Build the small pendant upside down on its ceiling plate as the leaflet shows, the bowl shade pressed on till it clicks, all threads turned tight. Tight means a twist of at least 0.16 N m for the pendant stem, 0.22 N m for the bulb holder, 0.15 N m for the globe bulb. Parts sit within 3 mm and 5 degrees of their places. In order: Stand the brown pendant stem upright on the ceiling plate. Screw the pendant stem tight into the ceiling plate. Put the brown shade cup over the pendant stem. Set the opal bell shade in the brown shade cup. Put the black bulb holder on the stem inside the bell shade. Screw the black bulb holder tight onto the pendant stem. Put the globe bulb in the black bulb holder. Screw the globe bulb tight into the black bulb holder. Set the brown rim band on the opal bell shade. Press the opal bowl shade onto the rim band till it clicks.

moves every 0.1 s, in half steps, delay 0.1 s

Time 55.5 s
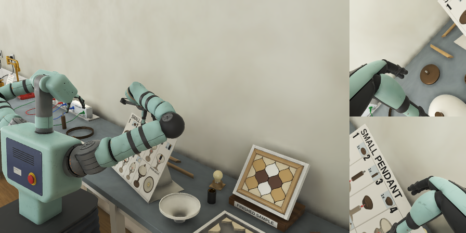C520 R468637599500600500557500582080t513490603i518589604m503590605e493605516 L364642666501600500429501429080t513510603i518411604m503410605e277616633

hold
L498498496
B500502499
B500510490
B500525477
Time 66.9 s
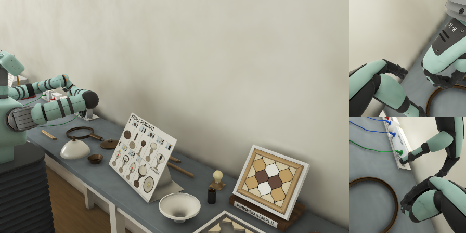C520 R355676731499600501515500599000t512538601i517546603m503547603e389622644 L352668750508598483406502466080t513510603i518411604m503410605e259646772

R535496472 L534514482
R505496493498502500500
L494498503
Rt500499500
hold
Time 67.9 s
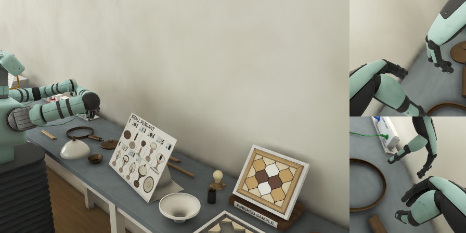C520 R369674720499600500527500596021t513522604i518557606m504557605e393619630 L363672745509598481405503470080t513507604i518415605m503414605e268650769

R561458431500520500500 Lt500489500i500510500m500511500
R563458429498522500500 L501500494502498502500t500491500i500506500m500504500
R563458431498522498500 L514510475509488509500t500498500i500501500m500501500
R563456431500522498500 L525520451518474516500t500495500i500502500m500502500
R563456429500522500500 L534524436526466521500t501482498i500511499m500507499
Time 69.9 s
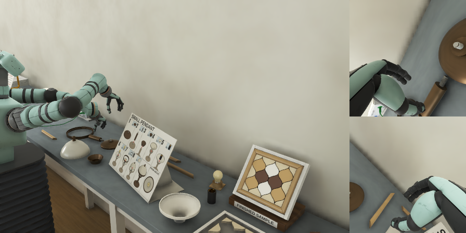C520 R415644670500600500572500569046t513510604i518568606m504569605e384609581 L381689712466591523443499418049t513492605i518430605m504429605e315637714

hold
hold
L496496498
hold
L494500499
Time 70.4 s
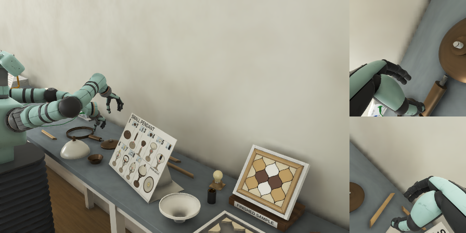C520 R415644670500600500572500569046t513510604i518568606m504569605e384609581 L381688712466591523443499418049t513492605i518430605m504429605e315637715

L490514501500498500500e500500498
L486528503500494498500e500502498
L482536506500494498500
L479542506500496500500
L479542508
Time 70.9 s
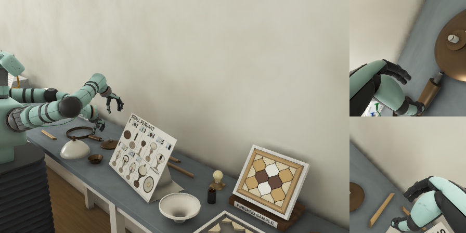C520 R415644670500600500572500569046t513510604i518568606m504569605e384609581 L379695712466591522446500416049t513492605i518430605m504429605e315638716

L481538510
R496496500 L485530510
L486520505
L492508501
hold
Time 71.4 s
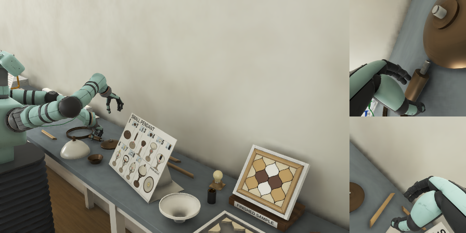C520 R415644670500600500572500569046t513510604i518568606m504569605e384609581 L375705715465591522446500416049t513492605i518430605m504429605e313643719

hold
L496496500
hold
hold
L496496504
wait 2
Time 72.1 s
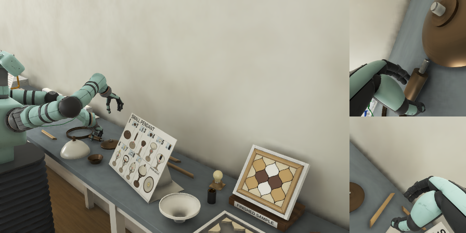C520 R415644670500600500572500569046t513510604i518568606m504569605e384609581 L375705715465591522446500416049t513492605i518430605m504429605e313644720

Lt500499500m500501500
Lt500494500i500506500m500506500
Lt500488500i500511500m500512500
Lt500488500i500512500m500512500
Lt500493500i500505500
Lt501490498i500508498m500503499
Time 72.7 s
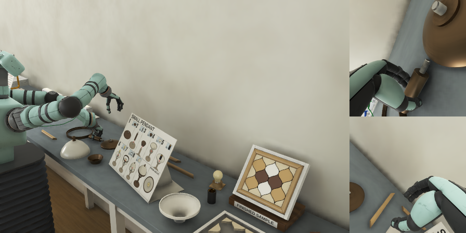C520 R415644670500600500572500569046t513510604i518568606m504569605e384609581 L375705715465591522446500416028t513481605i518440606m504440605e313644720

Lt500499500i500503500m500502500
Lt500496499i500504499
Lt501482494i499513496m500508497
Lt503467486i499521492m500512496
Lt504467485i499521492m500511495
L494484503498500496500t503469487m500511496
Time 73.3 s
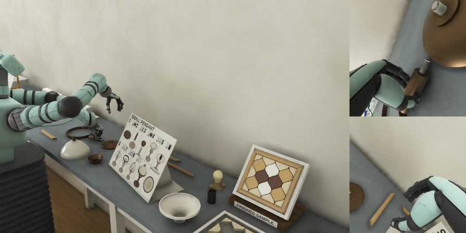C520 R415644670500600500572500569046t513510604i518568606m504569605e384609581 L375705715465591522446500416021t513477604i517444605m503444605e313644720

L490462505495502492500t503472488i500519493
L487440507490508485500t502476491i501517494m501509497
L487420509486512479500t501480493i501514496m501507498
L491424507479514476500t501484495i500512497m501506498
L498440502473516475500t501487497i499510498m500505499
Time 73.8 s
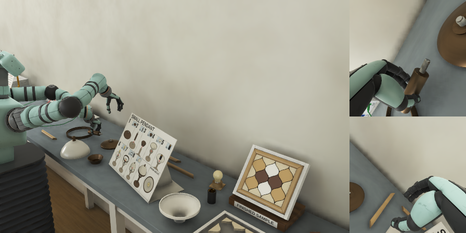C520 R415644670500600500572500569046t513510604i518568606m504569605e384609581 L374694716476596517442500419021t513477604i518444605m503444605e309635732

L506456499471516475500t500490497i499508498m500504499
L510464499469518473500t500491498i499506498
L512472499469518473500t500493498i500504499m500503499
L512476499469518475500t500494499m500502499
L512478497469518475500t501491498i500505499m500503499
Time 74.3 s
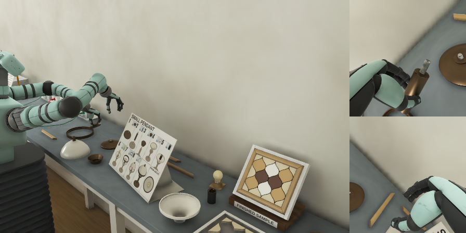C520 R415644670500600500572500569046t513510604i518568606m504569605e384609581 L377683715502600491428495430022t513479604i517444605m503444605e298635748

L512478495467518473500t501488497i500507498m500504499
L514480495467518473500t501487497i500508498
L516484494469518473500
L519486492467518475500t501487497i499509498m501505499
L521488490465518475500m501506498
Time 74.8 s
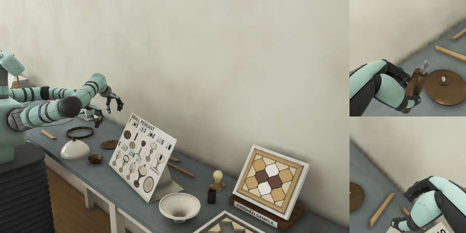C520 R415644670500600500572500569046t513510604i518568606m504569605e384609581 L382678713521589460416496446022t513478604i518444605m503443605e289647757

L527492485466518477500
L530498481466518479500t501489497i500507498m500504498
L538506474464518480500t501491498i500505499m500503499
L547512469462518482500t501493498
L551516465464518486500i500504499
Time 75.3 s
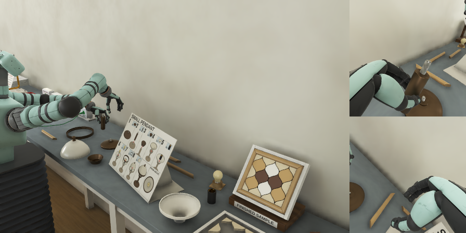C520 R415644670500600500572500569046t513510604i518568606m504569605e384609581 L391676707527566429407498463022t512479604i518444605m504444605e288660754

L549520465467516487500t501493499
L535522470475512488500t501492499
L518524480483508494500t502489498i500506498m500504499
L505518489
L500504496498500498500t502491498
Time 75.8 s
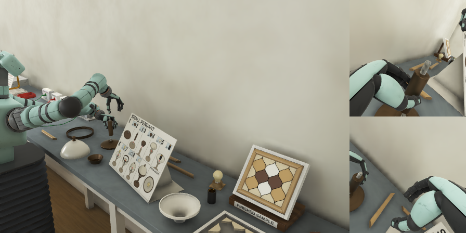C520 R415644670500600500572500569046t513510604i518568606m504569605e384609581 L402682699521542412403500476022t512479605i518444605m504444605e296670738

Lt501492498i499505499m500503499
L496496498i499504499
Lt501493498
L494496499502500502500
L490498499504500504500t501491498i500505499
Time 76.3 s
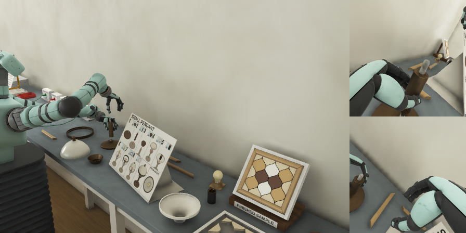C520 R415644670500600500572500569046t513510604i518568606m504569605e384609581 L403683699522541411403500477022t513479604i517444605m503444605e297671736

L490500499504500504500t502489498i500506499m500504499
L492502499t502487497i500508498m500504498
L494502499t502487497
L494506499t501489497i500507498
L496508498t501490498m500504499
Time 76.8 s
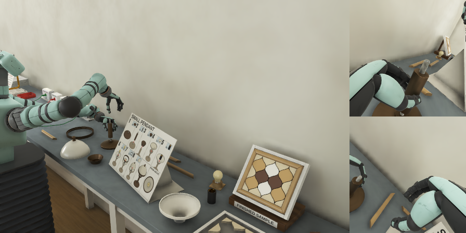C520 R415644670500600500572500569046t513510604i518568606m504569605e384609581 L402684698521544412403499477022t513478604i517444605m503444605e296670738

L496506500i500506498
L496506500
L496506498
L496506498t501491498m500503499
L496504500
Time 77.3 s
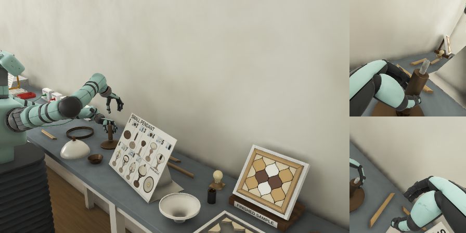C520 R415644670500600500572500569046t513510604i518568606m504569605e384609581 L401687698521543412403499477022t513479605i518444605m503444605e296672736

Li500505499
Lt501490498
hold
hold
R484508524500494500500 Lt501493498i500504499m500503499
R471520551500484500500 Lt500498500i500501500m500501500
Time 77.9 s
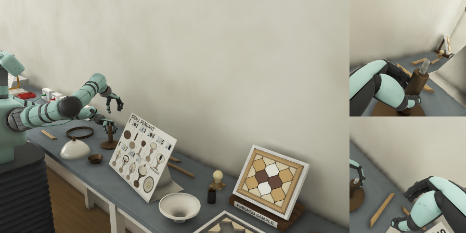C520 R414645671500600500572500569046t513510604i518568606m504569605e384609581 L401688698521544412403499477022t513479605i518444605m503444605e296672736

R461530572500476500500 Lt500501500i500499500m500499500
R455536587500472500500 L496500498t500502500i500499500
R451540589500472500500e525506572 L496512496506500497500t500502500i500498500m500498500
R454542581500474500500e521510570 L496524496510500495500t500502500i500497500m500497500
R469546551502482498500 L494530497511500493500t500505500i500494500m500493500
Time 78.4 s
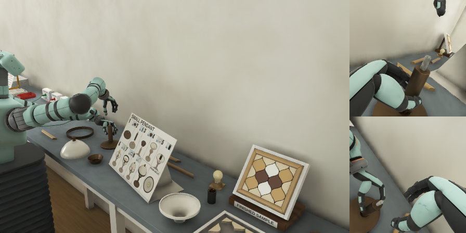C520 R404655693500600499554501584046t513510604i518568606m504569605e390611596 L401691698521546414403501477026t513481605i518442605m503442605e296673736

R484546522502492500500 L496530496513500493500t500510500i500489500m500489500
R492526505 L495526494512500495500t500515500i500485500m500485500
L495522494510500495500t500518500i500482500m500483500
L496510498t500519499i500482499m500482499
L494500501t500516498m501484499
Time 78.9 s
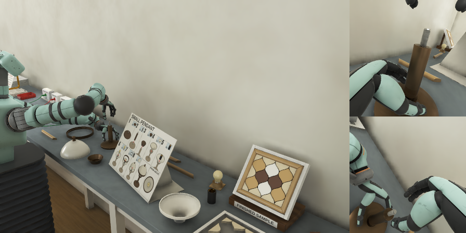C520 R401663697500600500548500587046t513510604i518568606m504569605e393614603 L401699697524553419403509477062t513498605i518423606m503423606e295677733

Li500491499
Lt500504499
Lm500498500
hold
R498496502 L498496498
hold
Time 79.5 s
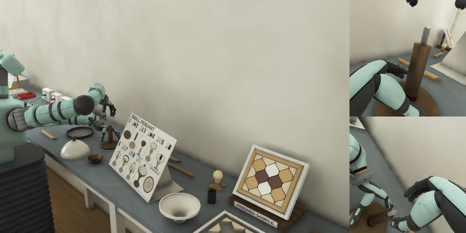C520 R401663698500600500549500587046t513510604i518568606m504569605e393614603 L401700697524553419403509477080t513511603i518411604m504410605e294677733

hold
hold
hold
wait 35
R496514498 L496502500
R498532498 L496508500
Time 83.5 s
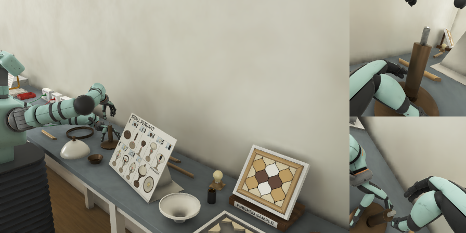C520 R401664698500600500549500587046t513510604i518568606m504569605e393614603 L401700697524553419403509477080t513510603i518411604m504410605e295677733

R498544500 L496510500502500498500
R498548500 L496510500
R498548500 L496510500500500500500
R496546498 L496510498
R496538498 L496508498
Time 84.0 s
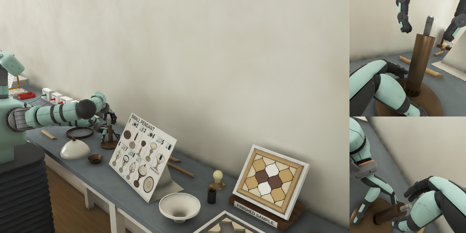C520 R401677698500600500549500587046t513510604i518568606m504569605e394620604 L401703698524553419403509477080t515511603i518411604m505410605e295678731

R498528500 Lt496499500
R500514500 Lt495499500m497503501
R500502500
Lt494498500
Lt493497501m496504502
hold
Lt492497501m496505502
Rt500504500i500497500m500497500 Lt492496500m496505501
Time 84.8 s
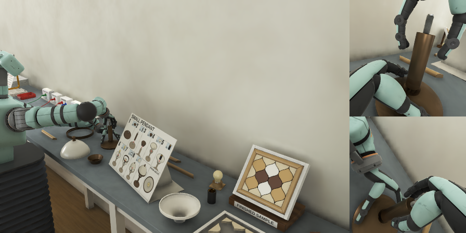C520 R401683698500600500549500587046t513510604i518568606m504569605e395623604 L401703698525553419403510477080t515512603i518411604m505408605e295679731

Rt500509500i500492500m500492500 Lm496506501
Rt500513500i500488500m500488500 Lt492496501m496506501
Rt500512500i500488500m500488500 Lt491495501m496506501
R498498502500502498500t500503499i500496499m500499499 Lm496507501
R498498502500506498500t501515496i500490497m500496498
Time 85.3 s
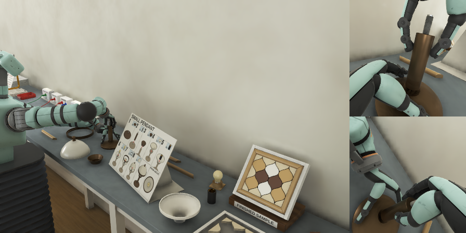C520 R401683698500600500549500587023t513521605i518557606m504557605e395623604 L401703697525553419403510477080t514512603i518411604m504409605e295679731

R498498500500510500500t503529488i499483493m500492496
R498496502500526500500t504537482i499477490m500488496 Lt491494501
R500496502500548500500t504534483i499477490 Lm496508502
R500498502500576500500t505535482i499475489m501487496
R502498502500600500500 Lt491493501
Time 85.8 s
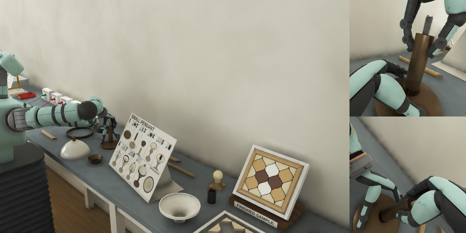C520 R401683698500600500572500569018t513524604i515555604m503556604e395623608 L401703697525553419403510477080t514512603i518411604m504409605e295679731

R502496502500610500500t504534483 Lt491493501
R502498502498612500500t503532485i500478491m501489496e484478604 Lm496509501
R500498500498612500500t502529487i499481492m500490496e476474603 Lt491493501
R500498500498612498500t502526489i498484494m500492497
R500498498498610498500t502523491i498486495 Lm496509501
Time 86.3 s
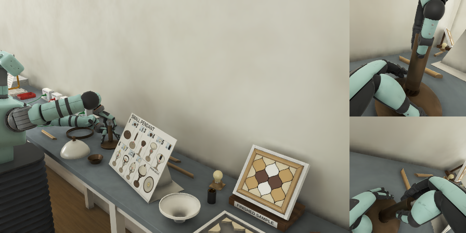C520 R402683698500600501596500471018t513524604i519553605m503556605e393618632 L401703698524553419403510477080t513512603i518411604m503409605e295679731

R500498496500610500500t502521493i499487496m501493498 Lt491492501
R500498496500610500500t502520493e472506563 Lm496509501
R500498496500610500500t502519494i498488496m500494498
R498498496500610500500 Lt491491501m496510501
R498498496500610500500 Lm497510501
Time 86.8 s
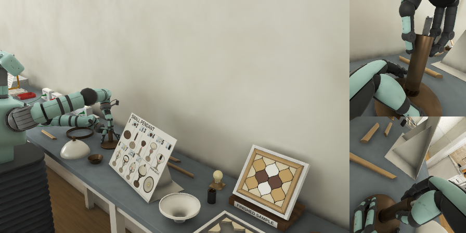C520 R402683698500600500519500402019t512523604i518554605m504556605e386619650 L401703698524553419403510477080t512512603i518411604m503409605e295678731

R498498496500608500500t502521492i499487495m500493497e492526523 Lt491490502
R496498498500608500500t503523492i499486495
R496498498502610500500t503524491i499485494 Lt492489502
R496498498502602500500t503526489i499482493m501491496
R498498498500562502500t502527489 Lt492489502m497510501
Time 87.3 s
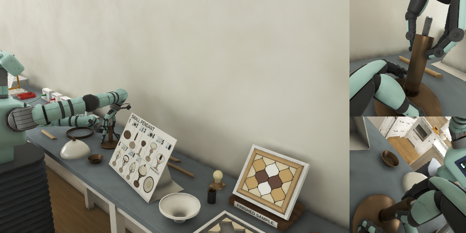C520 R402683697501600500424500435019t514523604i518555605m503556604e386628652 L401703698524553419403509477080t513512603i518411604m503410605e295679731

R498498498500520502500
R496496500
Lt492488502m497511502
Rt501520493i499487496m500494498
Rt500507498i499496499m500498499
R496498500500494498500t500499500i500501500m500501500
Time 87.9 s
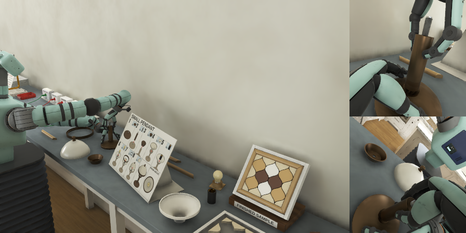C520 R402683697500600500413499450019t513523604i519554605m503556604e389632648 L401703698524553419403510477080t513511603i518411604m503409605e295678731

R498498500500484498500t500499500i500501500m500501500 Lt492488502m497512501
R498498500500468500500t500499500i500502500m500502500
R498498500502434500500t500498500i500502500m500503500 Lt492488502
R498498502502402500500t499497500i500503500m500503500 Lt492487502
R500496502500388500500m500501500
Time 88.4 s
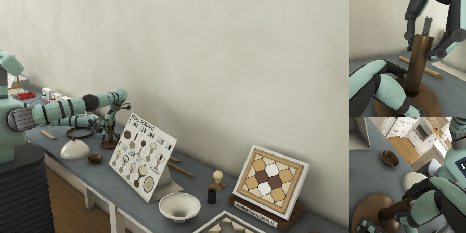C520 R402683697500600501439501421025t514520604i519557605m503559604e386628652 L401703698524553419403510477080t513511603i518411604m503409605e295678731

R500496500498384498500 Lm497513501
R500498500498384498500e501468486 Lt492487502
R500498500500386500500i499501500m500501500
R498498500500386502500 Lt492487502
R498498500500388500500i499501500m500501501 Lm497514502
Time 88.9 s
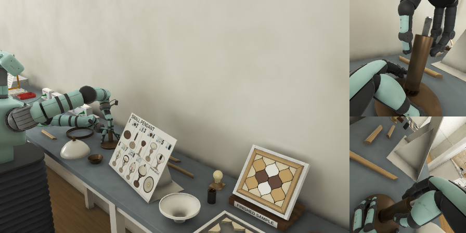C520 R402683698500600500544500410029t513518604i518559605m503560605e385617651 L401703698524553419403510477080t513511603i518411604m503409605e295679731

R498498500500388500500
R498498500500386500500 Lt492486502
R498498500500386502500
R498498500500388502500 Lm497515501
R498498500502388502500
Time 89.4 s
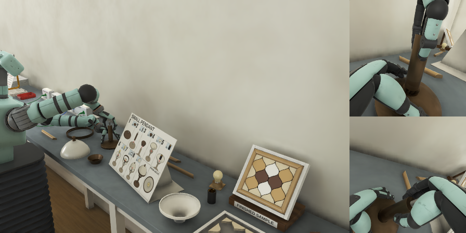C520 R401683698500600499600500500030t513518604i518560605m503560605e390610633 L401703698524553419403510477080t513510603i518411604m503409605e295679731

R498500498500386502500
R500500496500386502500 Lm498515501
R500498498502394502500
R502496500502436502500 Lt492487502m498516501
R504496502502480502500
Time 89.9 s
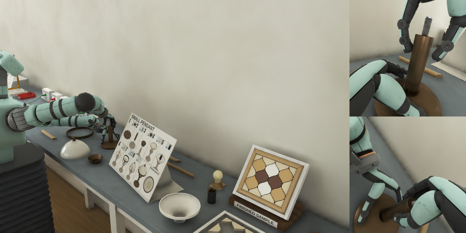C520 R401683698501600499551500586030t513518604i518560605m503560605e393614609 L401703698524553419403510477080t513511603i518411604m504410605e295679731

Lt492487502
Lt492488502
Lt492488501
Lt492489501
R500500500
Lt492489501
Lt491491501
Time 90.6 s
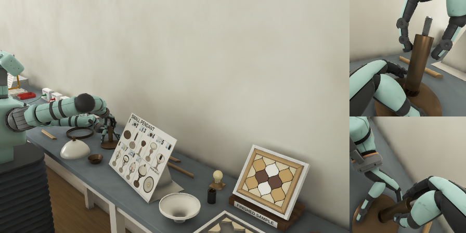C520 R401683698500600500548500588030t513518604i518560605m503560605e393614607 L401703698525553419403510477080t513511603i518411604m504410605e295679731

Lt491492500m497516502
Lt491493500
Lt491494499
Lt490494499
Lt491494499m497517501
Lt495494500
Lt498494501
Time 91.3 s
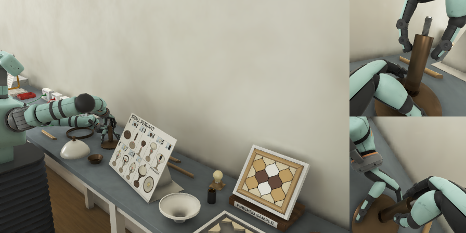C520 R401683698500600500548500588030t513518604i518560605m503560605e393614607 L401703698525553419403510477080t513512602i518411604m504410605e295679731

Lt496494501
R498498500 Lt497494501
hold
R498498500t500504500i500496500m500496500 Lt498493501
Rt500505500i500495500m500494500 Lt496493501m496515501
R498498502500502500500i500495500 Lt496494501
Rt500502500i500496500m500496500
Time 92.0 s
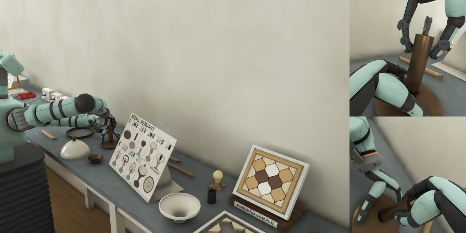C520 R401683698500600500548500587023t513520604i518557605m503556606e393614607 L401703698525553419403511477080t515509602i518411604m504411605e295679731

R498498500500502500500t501511497i500494498m500497498 Lm496515502
R498498500500504500500t502526490i499485494m501493496
R498498500500514500500t504537482i499478490m501489494
R498496500500532500500t504533486i499480492m501490496 Lt495496500
R498496502500552498500t503530488i500481493 Lm495514501
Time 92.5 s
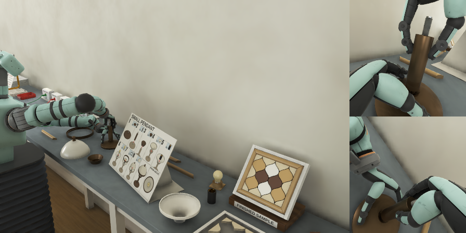C520 R401683698500600500556500583019t513523604i517555605m504555605e393614608 L401703698525553419403511477080t515509602i518411604m504411606e295679731

R500498502498582500500t503525490i500484494m500491497
R500498502500604500500
R500498502500610498500i498485495
R500498502498612498500
R502498500498612500500t504523491i499486495m501492497
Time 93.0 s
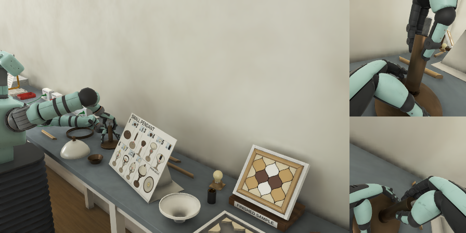C520 R402683698500600500600500510019t512523604i519554605m503555605e392612624 L401703698525553419403511477080t515509602i518411604m503411606e295679731

R502496500500612500500t503521493i498488496m501493498 Lt495497501m496514501
R500498500500612498500t503520494i498489497 Lt499497501
R500498500498612498500t503519494i499490497m500494498 Lt495497501
R500498498498612500500 Lt499497500m496513501
R500498498500610500500t504517495i500490497 Lt495497500
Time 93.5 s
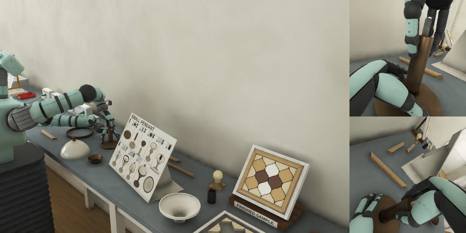C520 R402683698500600500556500417019t512523604i518554605m503555605e386614647 L401703698525553419403511477080t515509602i518411604m503411606e295679731

R500498498500610500500 Lt497497500
R498498498500612500500t504518494i499489496e494548525 Lt495497501
R498498498502612500500t504519494
R498498498502612500500t504520493i499487495m500492497 Lt495497500
R498498498502612502500t504521493i499486495 Lm496512500
